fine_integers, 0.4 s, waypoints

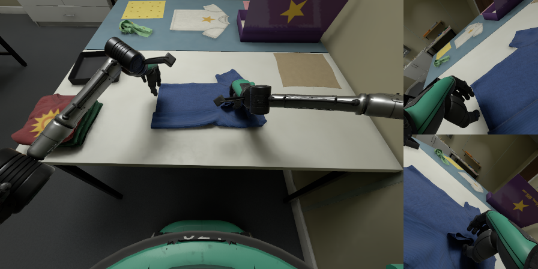R 582 -123 812, 25 2 -97, 96 8 26, 32, tips 15 24 124, 21 70 125, 4 70 125, -13 71 121, -28 72 109. L 598 165 864, 0 -1 -100, -100 0 0, 32, tips 15 -23 125, 21 -70 125, 4 -70 126, -12 -70 122, -28 -72 109. Base. Head 0 51. Camera 122 0 1296, 54 0 -84, 0 -100 0
58241,-12299,81152,20036,21688,2806,3161,1492,2358,12438,2108,7014,12528,401,7024,12496,-1266,7056,12147,-2781,7221,10916,59751,16530,86406,22191,-22184,99,3156,1520,-2329,12453,2087,-6979,12535,401,-6992,12573,-1244,-7028,12151,-2779,-7240,10890,0,0,0,6,8918

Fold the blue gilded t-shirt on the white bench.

66338,-12631,81817,21066,21813,1645,3164,1488,2369,12438,2111,7000,12527,398,7030,12493,-1300,7069,12139,-2774,7235,10915,59754,16531,86405,22189,-22183,99,3147,1515,-2341,12454,2090,-7021,12511,398,-6986,12576,-1280,-7046,12180,-2770,-7247,10887,-7,-1,0,6,8908
